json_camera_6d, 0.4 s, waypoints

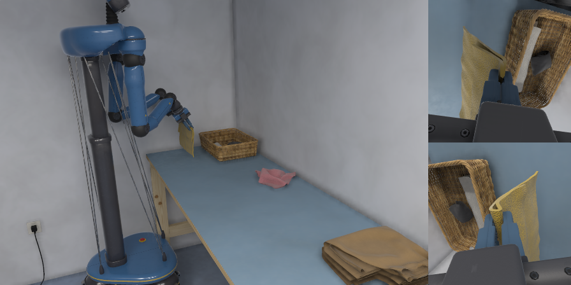R -148 -93 2344, 51 76 41, -78 61 -15, 11. L -238 -150 2566, 51 76 40, 78 -61 15, 5. Base. Camera 788, -5 -96 -28
{"right": {"position": [-0.148, -0.093, 2.344], "rotation": [0.360, 0.239, -0.902, -0.780, 0.607, -0.150], "gripper": 0.011}, "left": {"position": [-0.238, -0.150, 2.566], "rotation": [-0.360, -0.239, 0.902, 0.781, -0.605, 0.152], "gripper": 0.005}, "base": [0.000, 0.000, 0.000]}

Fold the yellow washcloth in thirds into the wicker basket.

{"right": {"position": [-0.123, -0.132, 2.351], "rotation": [0.360, 0.239, -0.902, -0.778, 0.611, -0.148], "gripper": 0.006}, "left": {"position": [-0.212, -0.190, 2.573], "rotation": [-0.361, -0.240, 0.901, 0.777, -0.612, 0.148], "gripper": 0.005}, "base": [0.000, 0.000, 0.000]}
